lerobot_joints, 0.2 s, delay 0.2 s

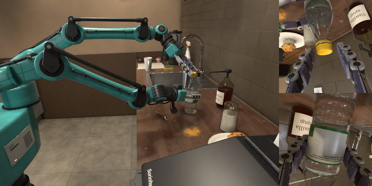R joints -17 77 121 49 25 -52, 921 188 98, 76 58 -29, -60 80 0, 62. L joints 9 63 93 36 61 -56, 910 193 226, 56 -42 -71, 60 80 0, 45. Torso joints 229. Camera 643 -646 447, 0 93 -36, 100 -2 -4
{"right_j1.pos": -17.5, "right_j2.pos": 77.2, "right_j3.pos": 121.2, "right_j4.pos": 48.6, "right_j5.pos": 25.3, "right_j6.pos": -51.8, "right_grip.pos": 53, "left_j1.pos": 9.4, "left_j2.pos": 62.8, "left_j3.pos": 92.8, "left_j4.pos": 35.7, "left_j5.pos": 60.8, "left_j6.pos": -55.9, "left_grip.pos": 39, "t1.pos": 228.9}

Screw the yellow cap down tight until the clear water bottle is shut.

{"right_j1.pos": -17.4, "right_j2.pos": 77.1, "right_j3.pos": 121.2, "right_j4.pos": 48.5, "right_j5.pos": 25.5, "right_j6.pos": -51.6, "right_grip.pos": 45, "left_j1.pos": 6.6, "left_j2.pos": 55.4, "left_j3.pos": 99.6, "left_j4.pos": 26.5, "left_j5.pos": 52.4, "left_j6.pos": -39.5, "left_grip.pos": 39, "t1.pos": 228.9}
